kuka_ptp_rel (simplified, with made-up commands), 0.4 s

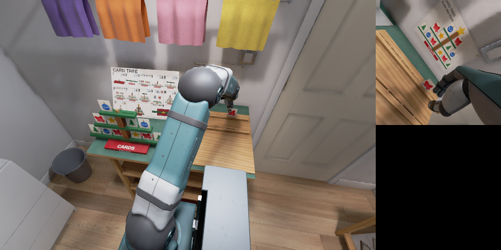R joints 108 41 87 13 -23, -145 -641 1022, -24 0 -97, 0 -100 0, 19, tips 15 30 124, 21 64 125, 5 64 125. Torso joints 699. Base. Head -80 47. Camera -46 94 1650, 12 -67 -73, -98 -17 0

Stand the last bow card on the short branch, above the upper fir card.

PTP_REL {A1 0.01, A2 16.44, A3 -24.95, A4 8.51, A5 0.00}
GRIP(19.2)
